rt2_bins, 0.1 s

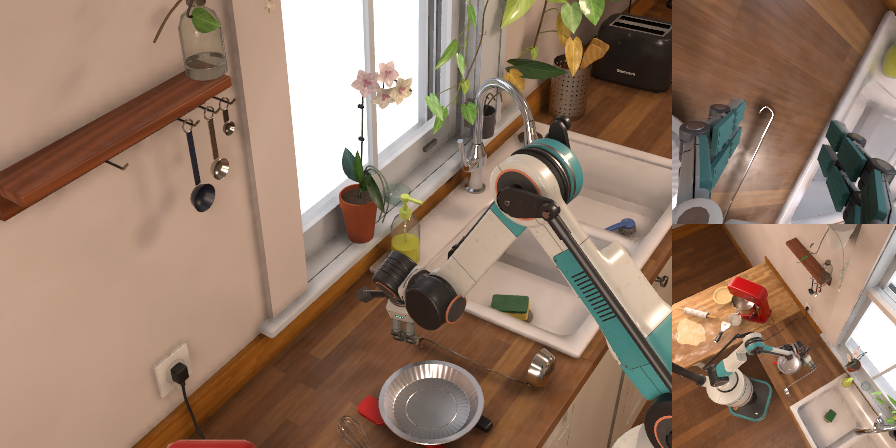R 332 -597 111, -22 -44 -87, -45 -74 49, 84. Camera 630 764 1386, -8 -80 -59, -99 14 -5

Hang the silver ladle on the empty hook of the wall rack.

0 121 131 125 130 127 124 162
